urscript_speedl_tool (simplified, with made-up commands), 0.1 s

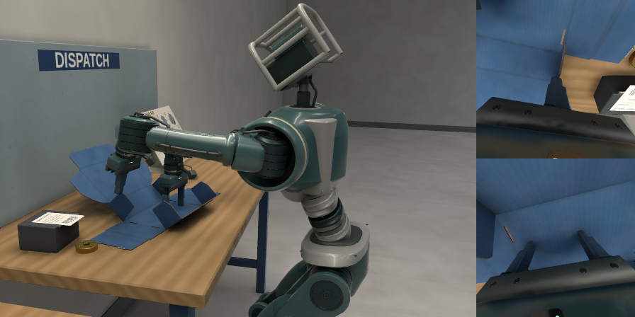R -212 500 1388, -1 100 0, -39 0 -92, 85. L -370 410 1285, -24 96 11, -42 0 -91, 0. Base. Camera 515, 0 23 97, 100 -2 0

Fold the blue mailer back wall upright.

right: speedl(in_tool([0.000, 0.000, 0.000, 0.00, 0.00, 0.00]), a=5)
right: rq_move(57)
left: speedl(in_tool([0.112, 0.007, 0.000, -0.02, -0.09, 0.00]), a=5)
left: rq_move(255)
set_base([0.000, 0.000, 0.00])
